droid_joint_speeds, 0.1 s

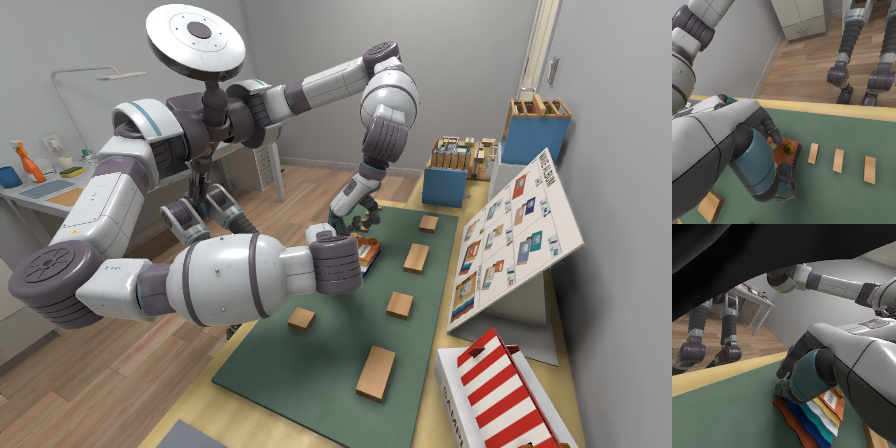R joints 110 45 -77 89 140 -92 -89, 645 -123 37, -30 30 -91, -63 65 42, 4, tips 22 46 154, 29 71 155, 6 70 154. L joints 146 28 -113 99 128 -65 -67, 675 0 62, 12 20 -97, 55 80 24, 21, tips 24 -29 133, 25 -87 135, 9 -54 93. Torso joints 274. Camera 1048 -542 506, -54 65 -53, 80 60 -7

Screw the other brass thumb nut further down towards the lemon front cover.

[-0.01, 0.00, 0.00, -0.01, 0.00, 0.00, -0.01, 0.96, 0.000, 0.000, 0.000, 0.000, 0.000, 0.000, 0.000, 0.000, 0.000, 0.41, 0.03, -0.52, 0.27, -0.35, 0.90, 2.00, 0.82, 0.000, 0.000, 0.000, 0.000, 0.000, 0.000, 0.000, 0.000, 0.000, 0.008]
